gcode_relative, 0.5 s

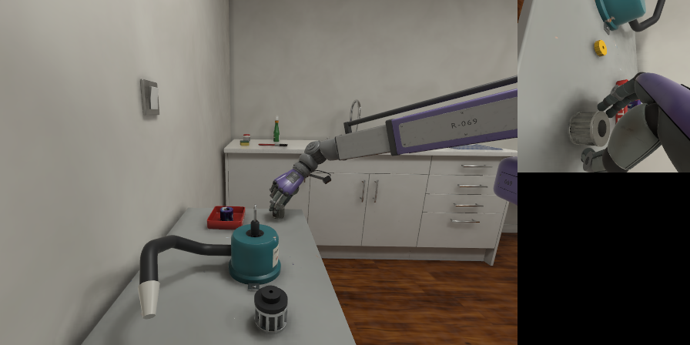R 659 -261 39, 43 -19 -89, 40 92 0, 53, tips 15 13 122, 23 80 123, 6 81 123, -9 31 78, -18 32 70. Base. Camera 549 565 361, 21 -95 -23, -98 -22 1

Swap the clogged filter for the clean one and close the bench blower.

G91 G1 X0.0 Y0.0 Z-0.7 A0.0 B0.0 C0.0 S46.6
M100 (thumb) 0.2 2.2 -0.6
M100 (index) 0.0 -4.1 0.0
M100 (middle) -0.1 -4.1 -0.9
M100 (ring) 0.1 -0.4 -1.1
M100 (little) 0.6 -0.3 -1.1
